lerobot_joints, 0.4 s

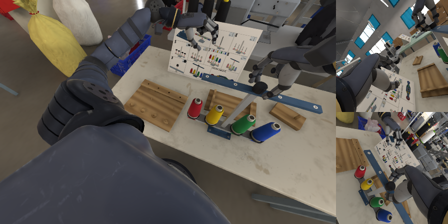R joints 102 30 -77 116 85 -73 39, 437 19 308, 1 0 -100, 62 78 1, 43, tips 15 18 124, 24 76 126, 6 75 126, -10 40 62, -22 39 55. L joints 31 62 -11 103 114 -54 -41, 545 269 279, 36 -49 -79, -45 65 -61, 44, tips 15 -17 125, 24 -77 125, 6 -76 125, -10 -40 66, -22 -39 60. Torso joints 604. Base. Head 44 60. Camera 98 46 559, 36 35 -87, 70 -72 0
{"right_j1.pos": 101.9, "right_j2.pos": 30.0, "right_j3.pos": -76.7, "right_j4.pos": 116.0, "right_j5.pos": 84.8, "right_j6.pos": -72.7, "right_j7.pos": 38.5, "right_grip.pos": 44, "right_thumb_x.pos": 14.7, "right_thumb_y.pos": 17.7, "right_thumb_z.pos": 124.5, "right_index_x.pos": 23.9, "right_index_y.pos": 75.7, "right_index_z.pos": 126.0, "right_middle_x.pos": 6.2, "right_middle_y.pos": 74.9, "right_middle_z.pos": 125.8, "right_ring_x.pos": -9.8, "right_ring_y.pos": 39.9, "right_ring_z.pos": 61.9, "right_little_x.pos": -21.8, "right_little_y.pos": 39.3, "right_little_z.pos": 55.3, "left_j1.pos": 31.0, "left_j2.pos": 61.9, "left_j3.pos": -11.0, "left_j4.pos": 103.2, "left_j5.pos": 113.6, "left_j6.pos": -54.4, "left_j7.pos": -41.1, "left_grip.pos": 46, "left_thumb_x.pos": 14.7, "left_thumb_y.pos": -17.0, "left_thumb_z.pos": 124.6, "left_index_x.pos": 23.7, "left_index_y.pos": -76.7, "left_index_z.pos": 125.2, "left_middle_x.pos": 6.3, "left_middle_y.pos": -75.9, "left_middle_z.pos": 125.2, "left_ring_x.pos": -9.8, "left_ring_y.pos": -40.1, "left_ring_z.pos": 66.1, "left_little_x.pos": -21.6, "left_little_y.pos": -39.0, "left_little_z.pos": 59.7, "t1.pos": 604.3, "forward.pos": 0.0, "left.pos": 0.0, "turn_left.pos": 0.0, "pan.pos": 44.0, "tilt.pos": 60.1}

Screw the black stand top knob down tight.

{"right_j1.pos": 92.4, "right_j2.pos": 26.7, "right_j3.pos": -68.2, "right_j4.pos": 100.6, "right_j5.pos": 109.4, "right_j6.pos": -76.7, "right_j7.pos": -21.7, "right_grip.pos": 44, "right_thumb_x.pos": 14.7, "right_thumb_y.pos": 18.6, "right_thumb_z.pos": 124.5, "right_index_x.pos": 23.9, "right_index_y.pos": 75.8, "right_index_z.pos": 126.0, "right_middle_x.pos": 6.2, "right_middle_y.pos": 75.0, "right_middle_z.pos": 125.7, "right_ring_x.pos": -9.8, "right_ring_y.pos": 39.7, "right_ring_z.pos": 64.9, "right_little_x.pos": -21.7, "right_little_y.pos": 39.2, "right_little_z.pos": 58.7, "left_j1.pos": 31.0, "left_j2.pos": 61.9, "left_j3.pos": -11.0, "left_j4.pos": 103.1, "left_j5.pos": 113.7, "left_j6.pos": -54.4, "left_j7.pos": -41.2, "left_grip.pos": 46, "left_thumb_x.pos": 14.8, "left_thumb_y.pos": -16.6, "left_thumb_z.pos": 124.6, "left_index_x.pos": 23.6, "left_index_y.pos": -77.1, "left_index_z.pos": 125.6, "left_middle_x.pos": 6.3, "left_middle_y.pos": -75.9, "left_middle_z.pos": 125.1, "left_ring_x.pos": -9.9, "left_ring_y.pos": -40.1, "left_ring_z.pos": 65.8, "left_little_x.pos": -21.5, "left_little_y.pos": -39.0, "left_little_z.pos": 59.8, "t1.pos": 604.3, "forward.pos": 0.0, "left.pos": 0.0, "turn_left.pos": 0.0, "pan.pos": 43.9, "tilt.pos": 60.0}
